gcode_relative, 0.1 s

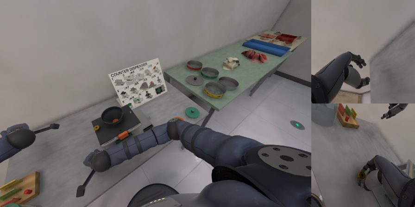R 367 199 26, 0 0 -100, 68 74 0, 12, tips 15 27 124, 15 64 125, 6 44 69, -10 40 61, -21 40 55. L 577 483 151, 12 48 -87, -87 -38 -33, 38, tips 15 -20 124, 24 -73 126, 6 -73 125, -10 -40 66, -21 -39 60. Base. Head -21 47. Camera 125 -28 663, 64 -24 -73, -35 -94 0

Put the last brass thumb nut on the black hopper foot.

T1 G91 G1 X-0.9 Y4.0 Z17.3 A0.0 B0.0 C0.0 S0.0
T1 M100 (middle) 0.0 0.0 -1.1
T2 G91 G1 X0.0 Y0.0 Z0.0 A0.0 B0.0 C0.0 S37.8
